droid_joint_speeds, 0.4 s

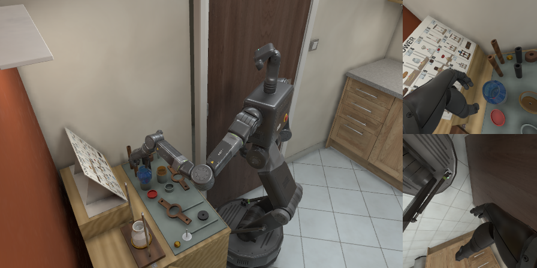R joints -15 8 -30 100 -16 -115 21, 91 -196 717, -81 -41 -42, 54 -26 -80, 96, tips 15 -12 123, 21 106 124, 4 106 125, -13 107 122, -28 104 102. L joints 13 66 -6 100 51 -69 29, 457 495 995, -1 0 -100, -96 -27 1, 43, tips 15 -18 124, 24 -76 125, 6 -76 125, -10 -40 66, -21 -39 60. Torso joints 382. Base. Camera -422 1314 2055, 42 -68 -59, -85 -53 0

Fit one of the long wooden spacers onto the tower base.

[0.00, 0.00, 0.00, 0.00, 0.00, 0.00, 0.00, 0.00, 0.000, 0.000, 0.000, 0.000, 0.000, 0.000, 0.000, 0.000, 0.000, 0.000, 0.000, 0.000, 0.000, 0.000, 0.000, 0.93, -0.59, -0.55, -0.58, -0.19, -0.15, -0.47, 0.55, 0.000, 0.000, 0.000, 0.000, 0.000, 0.000, 0.000, 0.000, 0.000, 0.000, 0.000, 0.000, 0.000, 0.000, 0.000, 0.000, 0.000, 0.000, 0.000]
